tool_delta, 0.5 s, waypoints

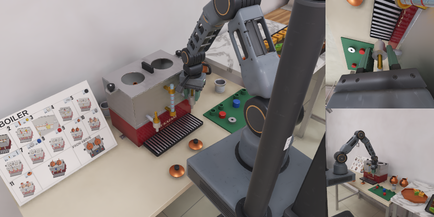R 90 707 945, 0 100 0, -92 0 39, 34. Base. Camera 1604, -3 63 77, 100 5 0

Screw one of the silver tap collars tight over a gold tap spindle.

R501500500500500593466 B500500500
